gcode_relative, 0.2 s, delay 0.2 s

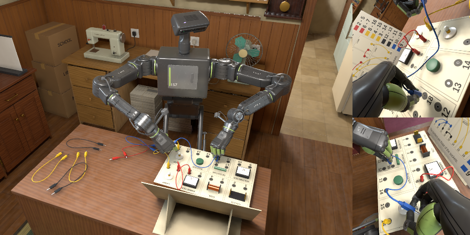R 438 -22 910, -63 24 -74, 67 66 -35, 1, tips 18 34 106, 19 57 107, 7 44 63, -10 42 56, -22 42 51. L 450 198 862, 16 6 -98, -70 71 -7, 0, tips 15 -36 125, 16 -57 126, 6 -45 63, -10 -42 56, -22 -42 51. Base. Camera 1494 65 1827, -81 -6 -58, -8 100 1

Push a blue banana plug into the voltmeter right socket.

T1 G91 G1 X0.0 Y0.0 Z0.0 A0.0 B0.0 C0.0 S0.4
T2 G91 G1 X1.8 Y-0.1 Z-3.3 A0.0 B0.0 C0.0 S0.5
